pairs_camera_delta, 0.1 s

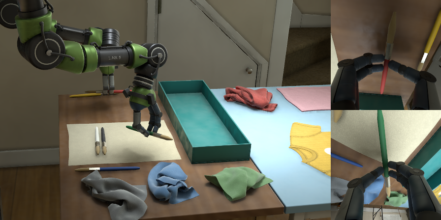R -51 63 1602, 16 88 45, 65 -44 62, 8, tips 0 -12 145, 12 12 146, -12 12 146. L -223 -64 1985, -4 92 39, -23 -39 89, 7, tips 0 13 128, 12 -11 130, -12 -11 130. Base. Camera 788, 4 -92 -39

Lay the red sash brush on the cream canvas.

R: position x=-29 y=-6 z=+19 rotation rx=+2.0 ry=+7.3 rz=+5.3 grip=-8 thumb thumb_x=+0 thumb_y=+5 thumb_z=-2 index index_x=+0 index_y=-5 index_z=-2 middle middle_x=+0 middle_y=-5 middle_z=-2 | L: position x=+0 y=+0 z=+0 grip=-7 thumb thumb_x=+0 thumb_y=-2 thumb_z=-1 index index_x=+0 index_y=+3 index_z=-1 middle middle_x=+0 middle_y=+2 middle_z=-1 | base forward=+0 left=+0 turn_left=+0.0
